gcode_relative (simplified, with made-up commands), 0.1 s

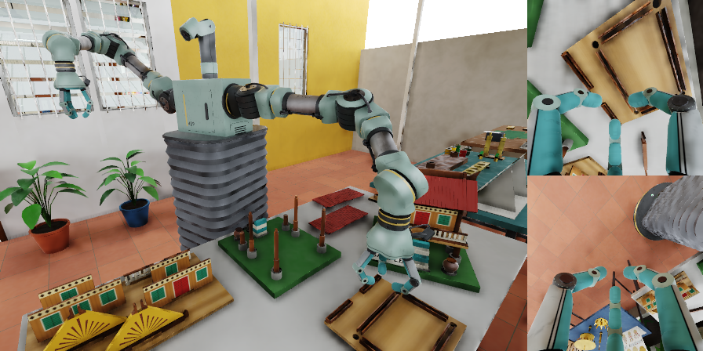R 375 -361 441, 0 0 -100, 0 100 0, 29, tips 0 -23 147, 20 11 147, -20 11 147. L 261 736 105, 0 -1 -100, 28 96 -1, 41, tips 0 29 133, 25 -14 133, -25 -14 132. Base. Camera 798 789 530, -77 -54 -33, -57 82 -2

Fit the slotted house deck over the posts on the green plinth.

T1 G91 G1 X0.0 Y0.0 Z0.0 A0.0 B0.0 C0.0 S29.5
T2 G91 G1 X0.5 Y-0.1 Z-11.4 A0.0 B0.0 C0.0 S41.1
